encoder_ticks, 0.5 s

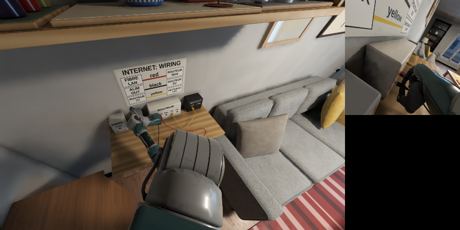R joints 7 7 35 93 -51 -93 96, 320 -559 36, 3 -37 -93, -70 -68 24, 0, tips 18 35 106, 19 56 108, 7 45 63, -10 43 56, -22 41 52. Torso joints 830. Base. Head -75 48. Camera 71 -80 690, 17 -65 -74, -97 -26 0
2129,2131,2450,3102,1465,994,3144,0,18,35,106,19,56,108,7,45,63,-10,43,56,-22,41,52,830,0,0,2048,1195,2593

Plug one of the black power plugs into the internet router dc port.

2155,2144,2451,3067,1458,988,3154,0,22,61,88,26,30,86,7,45,63,-10,43,55,-21,42,51,830,0,0,2048,1195,2593
